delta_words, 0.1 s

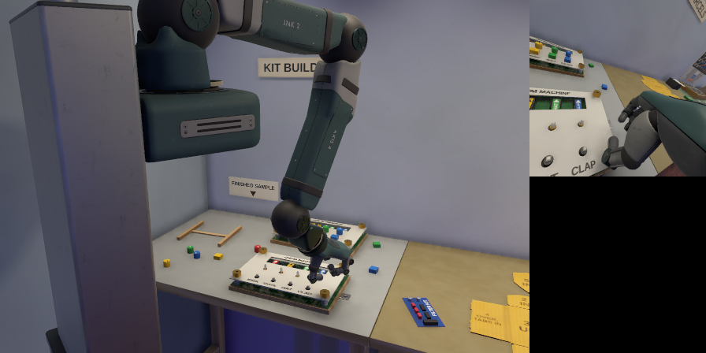R 141 485 891, -3 97 25, 93 -7 36, 18, tips 17 24 107, 17 70 108, 6 43 74. Base. Camera 550, 0 26 97, 100 1 0

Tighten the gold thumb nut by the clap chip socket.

R right 10 away 17 tipnear 5 ccw 10 tipright 5 open 1t500500500i500500500m500500500 B500500500
